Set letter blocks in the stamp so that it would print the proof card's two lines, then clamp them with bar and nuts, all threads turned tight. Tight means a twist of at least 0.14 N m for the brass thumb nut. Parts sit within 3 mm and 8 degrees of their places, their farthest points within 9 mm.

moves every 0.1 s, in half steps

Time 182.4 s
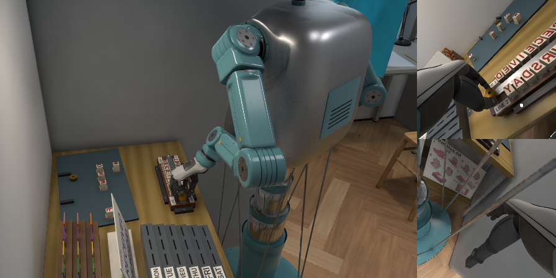C532 R573717583515599499401515508096t515488623i521606624m504606625e658643578 L497703495500600500596500527012t515471624i515432625m506456563e542631435

L510492501t500503500i500499500
L508494501t500506500i500496500m500500502
Li501497500m500500506
Lm500501507
Lm500501507
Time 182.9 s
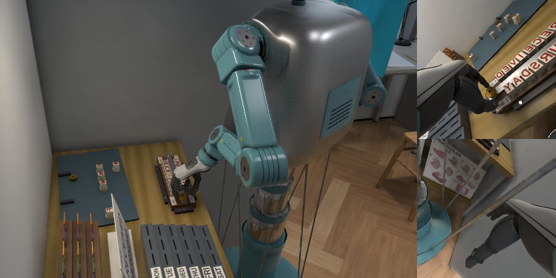C532 R573717583515599499401515508096t515488623i521606624m504606625e658643578 L499702495500600500596500527020t515477624i515427626m506457569e543630435

L499498504m500500506
L503500521
L507500533m500499503
L520500529
L530500515
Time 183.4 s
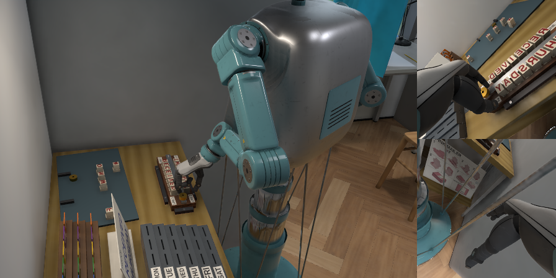C532 R573717583515599499401515508096t515488623i521606624m504606625e658643578 L502702500500600500596500527021t515477624i516427626m506456574e546634439

L533502493i500502500
L530502474
L518502458i498503499e497466469
L500502449i498499500
L479502462i498496500
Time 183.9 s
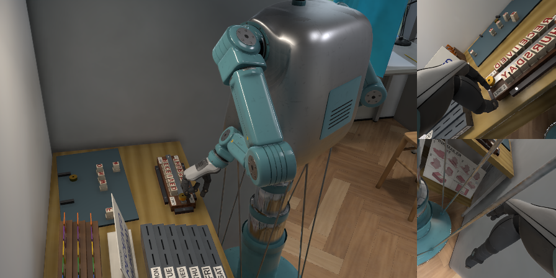C532 R573717583515599499401515508096t515488623i521606624m504606625e658643578 L506702493500600500596500527018t515477624i516433625m506456574e547627434

L466502483i498494501
L464500509i499495501
L468500527i499495501
L482500542
L499502544i501501500
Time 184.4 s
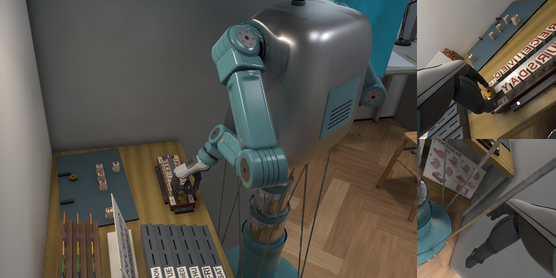C532 R573717583515599499401515508096t515488623i521606624m504606625e658643578 L499702497500600500596500527022t515477624i514425626m506456574e544631436

L519500533e509522522
L534500515i501504500e515504510
L535500493e517486493
L530502472i500505499e513472480
L517502456e501464470
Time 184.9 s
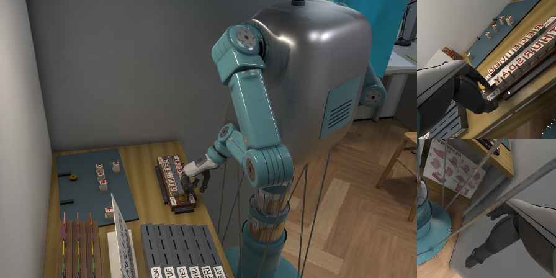C532 R573717583515599499401515508096t515488623i521606624m504606625e658643578 L506702498500600500596500527018t515478624i516432625m506456574e547631437

L499502451
L479502464
L466502483i499495501
L463500506i499495501
L468500527i500494501
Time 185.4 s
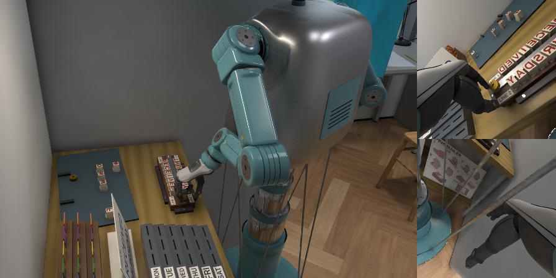C532 R573717583515599499401515508096t515488623i521606624m504606625e658643578 L500702493500600500596500527020t515477624i514429625m506456574e544627433

L484500542
L501502547
L519502535e509522524
L532500515i500503500e513504510
L534500491i500503500e515486492
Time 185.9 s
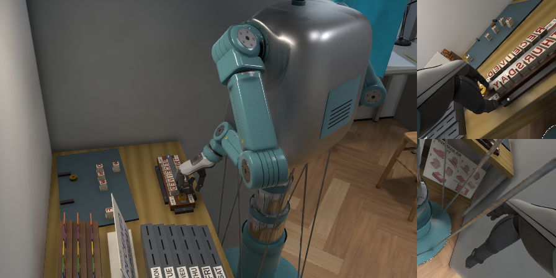C532 R573717583515599499401515508096t515488623i521606624m504606625e658642578 L503702501500600500596500527021t515477624i515426626m506456574e545634439

L530502472i500504500e513472480
L516502458i499503500e503464470
L499502453e491466468
L479502464e482478475
L466502483i499494500e477494488
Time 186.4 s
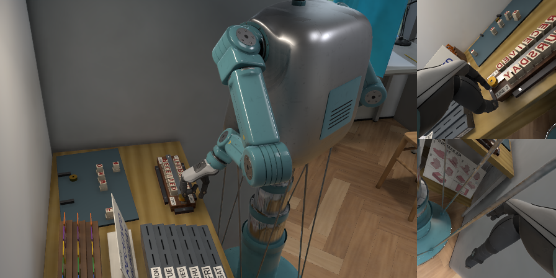C532 R573717583515599499401515508096t515488623i521606624m504606625e658643578 L504703492500600500596500527018t515478624i515433625m506456574e545627433

L463502506i499494500e479514505
L466500523i499493500e483528516
L478500523i500495501e490522515
hold
hold
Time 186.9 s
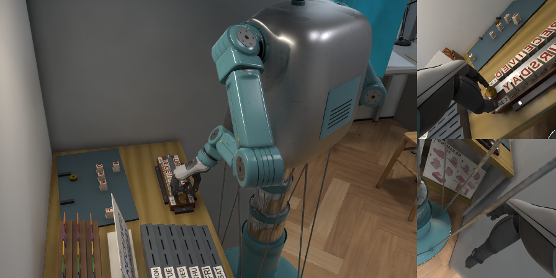C532 R573717583515599499401515508096t515488623i521606624m504606625e658642578 L499703495500600500596500527021t515477624i515425626m506456574e541630435

Li500502500
Li500503500
hold
L502500510i501504500
L506500529
L513502534i501505499
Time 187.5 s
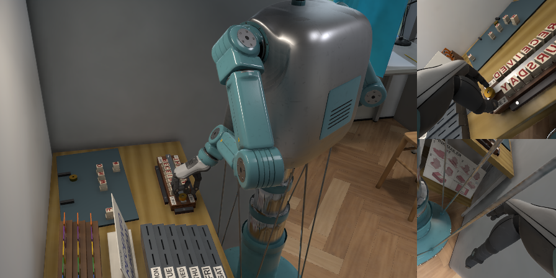C532 R573717583515599499401515508096t515488623i521606624m504606625e658643578 L499703497500600500596500527021t515478624i515426626m506456574e542632437

L525502524
L534500503i500504499
L535500481
L523500465e502468472
L507502455
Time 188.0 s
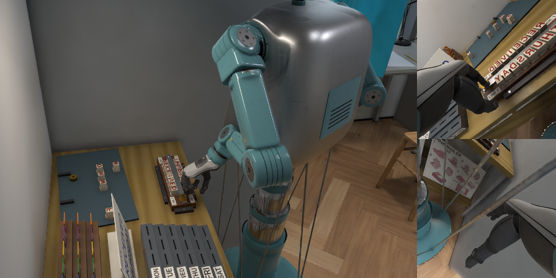C532 R573717583515599499401515508096t515488623i521606624m504606625e658643578 L507703497500600500596500527018t515478624i516433625m506456574e546630436

L486500457
L469498465i499495501
L457498487i499494501
L457502518
L467504529500488500500e491544531
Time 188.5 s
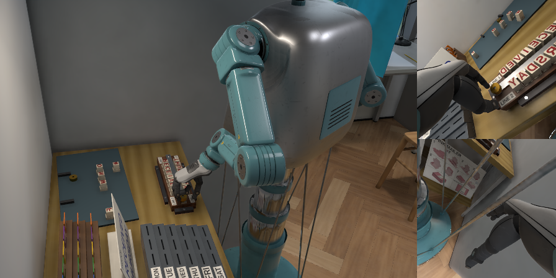C532 R573717583515599499401515508096t515488623i521606624m504606625e658643578 L499703492500600500596500527020t515477624i515429625m506456574e541628433

L483504518500464500500e519548545
L495504503500444500500e544548559
L500504500500432500500
L502504500500430500500e534548572
L502502500498436500500e507542560
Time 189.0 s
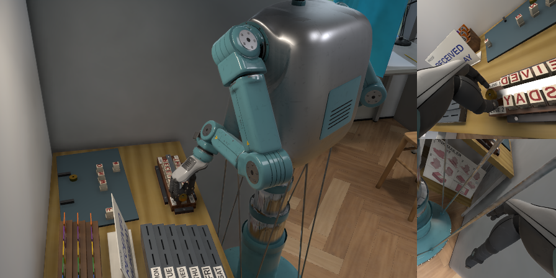C532 R573717583515599499401515508096t515488623i521606624m504606625e658643578 L497704494500600501572499570020t515477624i515429625m506456574e549641448

L500500500498454500500
hold
L500500500500496500500
hold
hold
L500502500t500495500i500504500
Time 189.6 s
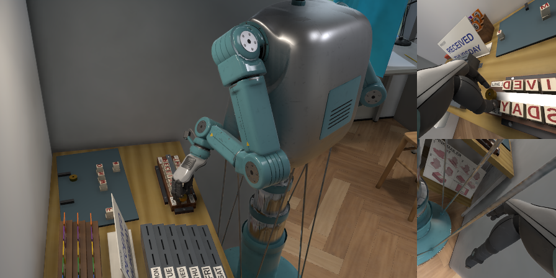C532 R573717583515599499401515508096t515488623i521606624m504606625e658643578 L497704494500600500556500583020t515477624i515429625m506456574e550644454

L500502498
Li500505500
Lt500496500i500505500
L500500500500506500500t500499500i500501500
L500500500500514500500t501493498i501507498m500500498
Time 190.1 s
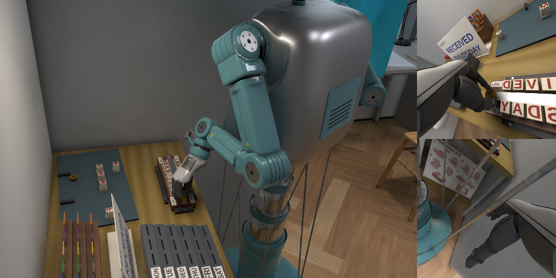C532 R573717583515599499401515508096t515488623i521606624m504606625e658643578 L497704494500600500557500582012t515473624i515434625m506456574e550644453

L500500500500538500500t502485496i502514496m500500497e479478454
L500500500500562502500t502479493i503519493
L500500498500572500500m500500497
L500500498500574500500t502479493i503519493m500500497e439444424
L500500500500574500500m500500497
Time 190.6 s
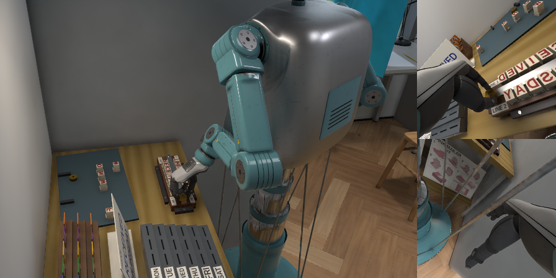C532 R573717583515599499401515508096t515488623i521606624m504606625e658643578 L497704494500600500591500542009t516471624i516437624m507456570e540634438

L498500500500574500500t501479493m500500497
L498500500500574498500m500500497
L498500498502574500500e407434458
L500500498502574500500i503518494m500500497
L500500498500570500500
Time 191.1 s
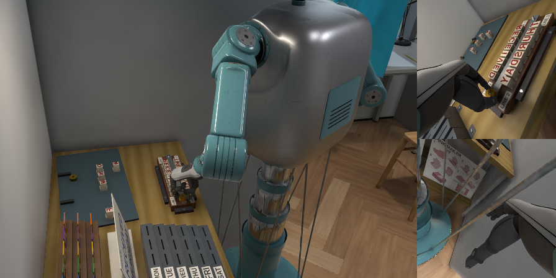C532 R573717583515599499401515508096t515488623i521606624m504606625e658643578 L497704494500600500597500476009t516470624i516436625m507456566e518618425

L500500498500544500500m500500497
Lt501481494m500499498
hold
hold
L498498500t500491497i500509497
Lt499500500i500501500m500501500
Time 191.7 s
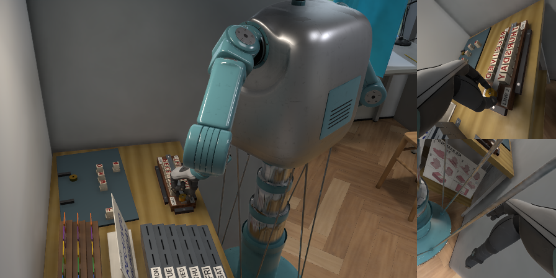C532 R573717583515599499401515508096t515488623i521606624m504606625e658643578 L497704494500600500590500457010t516470624i516436625m507455563e511613424

Lt500501500i500499500
L498498500500494500500t500501500i501498500
L498498500500462500500t500501500i500498500e542530506
L498498500500426500500t500502500i500497500
L502500500500406500500t500502499i500498500
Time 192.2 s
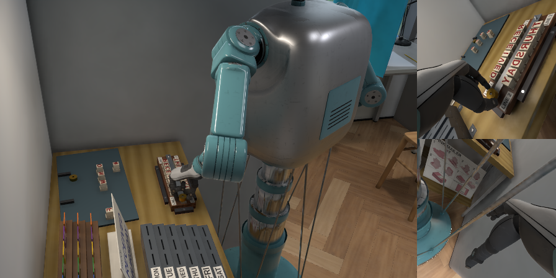C532 R573717583515599499401515508096t515488623i521606624m504606625e658643578 L497704494500600500600500492015t515475624i516432625m507456563e520620426

L502500502500404500500e611582557
L500500502500404500500t500502500m500500502
L500500500500404500500i499499500m500501506e586576588
L502500500498404500500m500500506
L502500500498412500500i499498500m500500506e554560599
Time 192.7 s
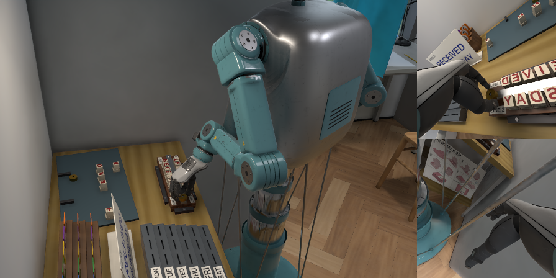C532 R573717583515599499401515508096t515488623i521606624m504606625e658643578 L497704494500600500569500572018t515477624i516431625m507457569e546640446

L502500500500444500500m500500505
L500500500500480500500m500500504
Lm500500503
hold
L498500500500500500500t500498500i500501500
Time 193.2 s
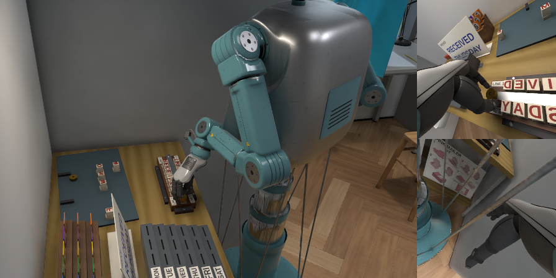C532 R573717583515599499401515508096t515488623i521606624m504606625e658643578 L497704494500600500556500583018t515477624i516430625m507457573e550644454

L498502500t500496500i500504500
hold
Lt500496500
Lt500497500i500504500
L500500500500506500500t500499500i500502500
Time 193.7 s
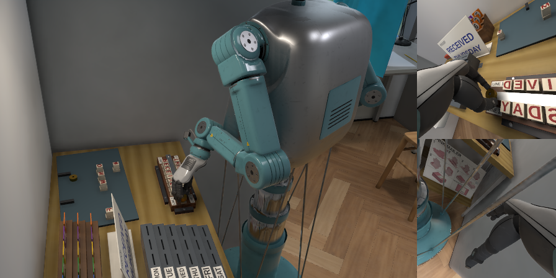C532 R573717583515599499401515508096t515488623i521606624m504606625e658643578 L497704494500600500556500583012t515473624i516434625m507457574e550644454

L500500500500516500500t501492498i501508498m500500499
L500500500500538500500t501484495i502515495m500500497
L500500500500560500500t502480493i503519493e462462432
L500500500500572500500t501481494m500500497
L498500498500574500500t501480494i502519494m500500497
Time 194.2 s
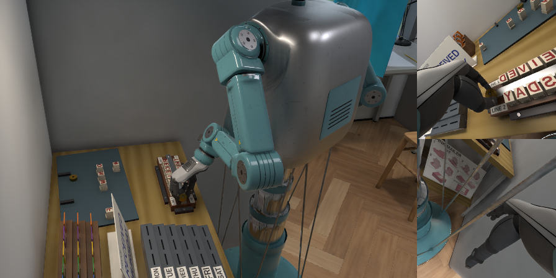C532 R573717583515599499401515508096t515488623i521606624m504606625e658643578 L497704494500600500587500549009t516471624i516436624m507457570e543637441

L498500498500574500500m500500497e432440429
L500500500500574500500i502518494m500500497
L500500500500576500500m500500497
L500500498500576500500t501481494i503517494m500500497e409436458
L500500498500574500500t501482494i503516494m500500497
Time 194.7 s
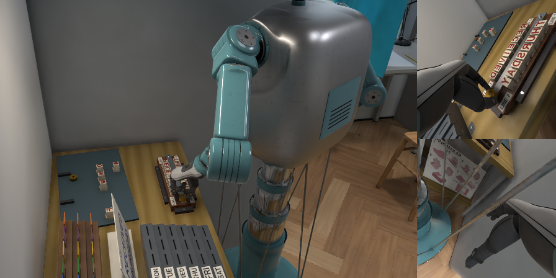C532 R573717583515599499401515508096t515488623i521606624m504606625e658643578 L497704494500600500598500482009t516471624i515436625m507456566e523621427

L500500498500568498500t501483495i503516495
L500500498500544498500m500499498
Li502517494
hold
L498500498500500500500
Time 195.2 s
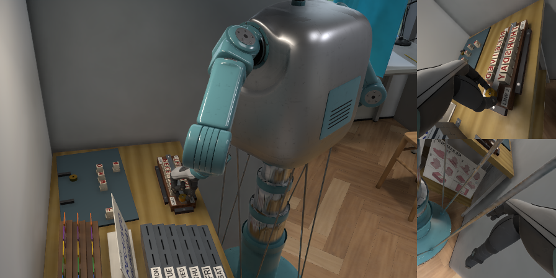C532 R573717583515599499401515508096t515488623i521606624m504606625e658643578 L497704494500600500590500457010t516470624i515436625m507456563e511614424

hold
Lt500487496i502513496
Lt500496499i501504499
L500498500t500501500i500499500
Lt500501500i500499500
L498498500500494500500t500502500i500498500
L498500500500460502500t500502500i500498500e545532507
L498500500500424502500t500503500i500497500
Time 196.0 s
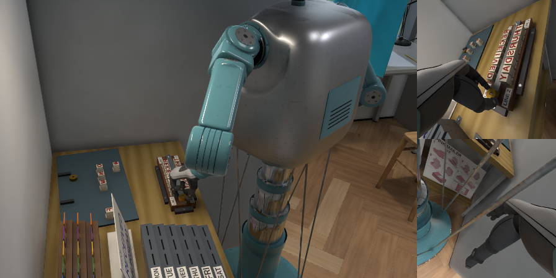C532 R573717583515599499401515508096t515488623i521606624m504606625e658643578 L497704494500600500595500468014t516474624i515433625m507456563e515616425

L502498500502406500500t500502500i500498500
L502498500500404500500e611580555
L500500500500404500500t500501500m500501502
L498502502500404500500t499501500i500499500m500501506e584576586
L500500500498404500500
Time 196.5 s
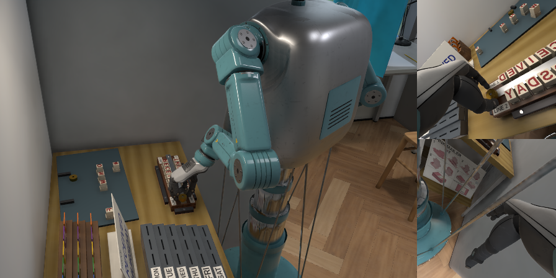C532 R573717583515599499401515508096t515488623i521606624m504606625e658643578 L497704494500600501585500553017t516476624i515431625m507456565e542636440

L502500500498412500500t499501500i500498500m499500506
L502500500498444500500m499500506
Lm500500502
Lm500500502
Lm500500502
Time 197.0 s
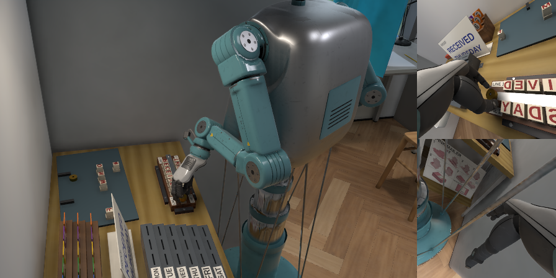C532 R573717583515599499401515508096t515488623i521606624m504606625e658643578 L497704494500600500556500583019t515477624i515429625m506457572e550644454

Lt500498500i500502500
L500502500t500496500i500504500
L500502500
Lt500496500i500504500
Lt500501500i500504500
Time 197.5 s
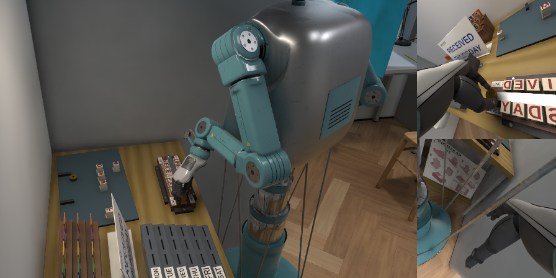C532 R573717583515599499401515508096t515488623i521606624m504606625e658643578 L497704494500600500556500583013t515473624i515433625m506457574e550644454

L500500500500506500500t500502500i500504500
L500500500500516500500t500496499i500503499m500499500e487492478
L500500500502540500500t501486497i502511497m500500498
L500500500502566500500t502478494i503518494m500500497
L500500500500578500500t502479493i503519493m500500497e444444417
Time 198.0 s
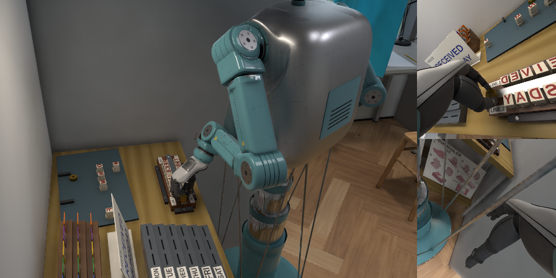C532 R573717583515599499401515508096t515488623i521606624m504606625e658643578 L497704494500600500581500558009t516471624i516436625m506457572e546639445

L498500500500582500500i502519493m500500497
L498500500500582500500m500500497
L500500500500582500500t500480494i503519493m500500497e414434438
L500500500500582500500m500500497
L500500500500576498500
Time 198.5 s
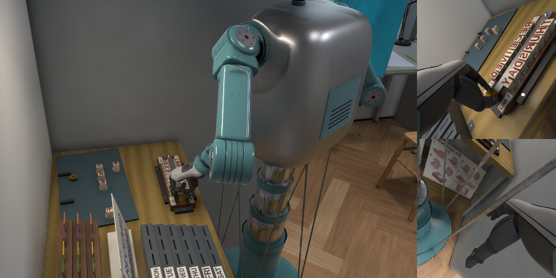C532 R573717583515599499401515508096t515488623i521606624m504606625e658643578 L497704494499600500599501487009t519470624i515436625m506457568e525623427

L502500500500548498500t497481494i503518494m500500497
Lt495483494m500500497
Lt494484495i503517495m500500497
Lt494485495i503517494m500499498
Lt495489497i502513496
L500502500t499497499i501505499m500500501
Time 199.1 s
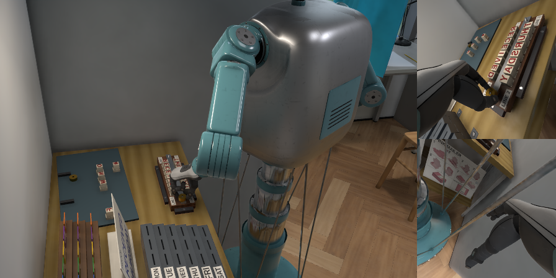C532 R573717583515599499401515508096t515488623i521606624m504606625e658643578 L497704494500600500596500474010t520470624i515435625m507456564e518617425

Lt500501500i500499500
L500502500t500501500i500499500
Lt500502500i500498500
Lt499502500i500498500
L500498500t499504500i500496500
L500492500t500504500
L500486500t498504500i500498500m500500504
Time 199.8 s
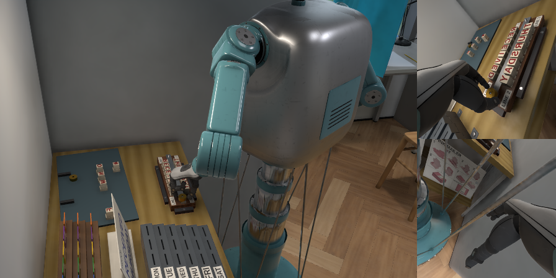C532 R573717583515599499401515508096t515488623i521606624m504606625e658643578 L497703494500600500596500473017t520475624i515430625m507456565e517617425

L498476500t497503500m500500506e484486496
L494468501t496502500m500500506e479482495
L477476507502494500500m500500502e478492501
L452488511500490500500m500500502e477506507
L422496519500484500500m500500502e467520517
